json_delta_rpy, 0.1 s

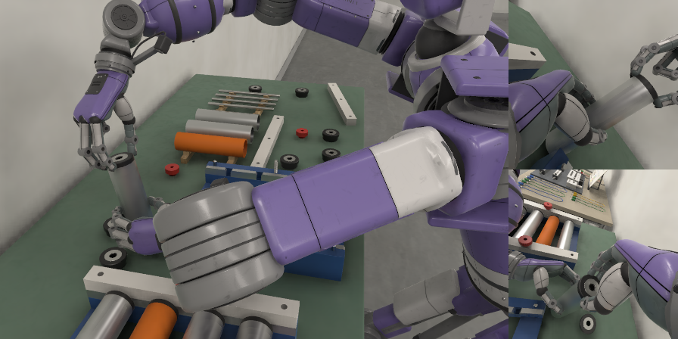R 590 85 994, -19 4 -98, 31 95 -2, 39, tips 16 20 124, 24 74 125, 5 75 125, -10 43 55. L 569 93 894, 69 -71 -15, -71 -70 9, 42, tips 15 -18 124, 21 -74 125, 5 -74 125, -12 -74 121. Base. Camera 236 656 1345, 18 -84 -51, -98 -21 1

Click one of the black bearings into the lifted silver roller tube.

{"right": {"position": {"x": 0.1, "y": 0.1, "z": -0.3}, "grip": 0.41, "thumb": {"thumb_x": -0.6, "thumb_y": -6.8, "thumb_z": 1.1}, "index": {"index_x": 0.1, "index_y": 3.5, "index_z": 0.5}, "middle": {"middle_x": 0.0, "middle_y": 3.7, "middle_z": 0.6}}, "left": {"grip": 0.28}}
